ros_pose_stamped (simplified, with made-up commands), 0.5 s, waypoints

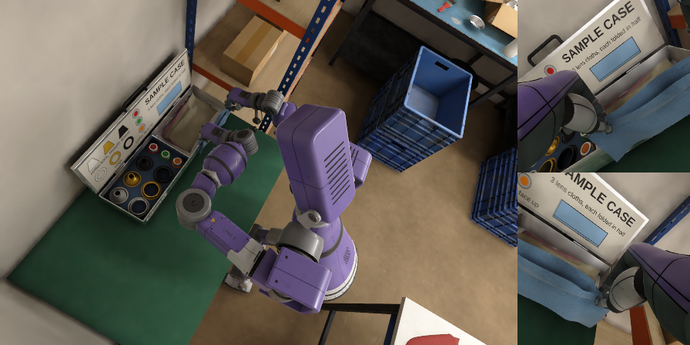R 476 -358 131, 24 -4 -97, 97 -8 24, 0, tips 15 41 124, 16 56 126, 7 45 63, -10 43 56. L 482 -183 133, 24 -2 -97, -97 8 -24, 0, tips 14 -42 126, 16 -56 127, 7 -45 63, -10 -43 56. Base. Camera 287 357 1175, -4 -45 -89, -87 -42 25
right_pose: {position: {x: 0.4760, y: -0.3577, z: 0.1314}, orientation: {x: 0.731, y: 0.672, z: 0.075, w: 0.095}}
right_gripper: {position: 0.0000}
right_thumb: {thumb_x: 0.0147, thumb_y: 0.0414, thumb_z: 0.1244}
right_index: {index_x: 0.0161, index_y: 0.0557, index_z: 0.1261}
right_middle: {middle_x: 0.0067, middle_y: 0.0453, middle_z: 0.0627}
right_ring: {ring_x: -0.0101, ring_y: 0.0431, ring_z: 0.0555}
left_pose: {position: {x: 0.4818, y: -0.1828, z: 0.1329}, orientation: {x: -0.674, y: 0.729, z: -0.087, w: 0.081}}
left_gripper: {position: 0.0000}
left_thumb: {thumb_x: 0.0142, thumb_y: -0.0423, thumb_z: 0.1256}
left_index: {index_x: 0.0161, index_y: -0.0564, index_z: 0.1269}
left_middle: {middle_x: 0.0066, middle_y: -0.0454, middle_z: 0.0625}
left_ring: {ring_x: -0.0099, ring_y: -0.0429, ring_z: 0.0560}
base: {forward: 0.0000, left: 0.0000, turn_left: 0.000}

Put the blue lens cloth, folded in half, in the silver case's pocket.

right_pose: {position: {x: 0.5708, y: -0.3587, z: 0.0728}, orientation: {x: 0.733, y: 0.676, z: 0.038, w: 0.060}}
right_thumb: {thumb_x: 0.0188, thumb_y: 0.0703, thumb_z: 0.1104}
right_index: {index_x: 0.0219, index_y: 0.0260, index_z: 0.1110}
right_middle: {middle_x: 0.0066, middle_y: 0.0450, middle_z: 0.0632}
right_ring: {ring_x: -0.0101, ring_y: 0.0425, ring_z: 0.0560}
left_pose: {position: {x: 0.5770, y: -0.1825, z: 0.0731}, orientation: {x: -0.674, y: 0.732, z: -0.071, w: 0.066}}
left_thumb: {thumb_x: 0.0187, thumb_y: -0.0761, thumb_z: 0.1104}
left_index: {index_x: 0.0224, index_y: -0.0227, index_z: 0.1105}
left_middle: {middle_x: 0.0067, middle_y: -0.0446, middle_z: 0.0631}
left_ring: {ring_x: -0.0098, ring_y: -0.0421, ring_z: 0.0558}
base: {forward: -0.0001, left: 0.0001, turn_left: 0.000}
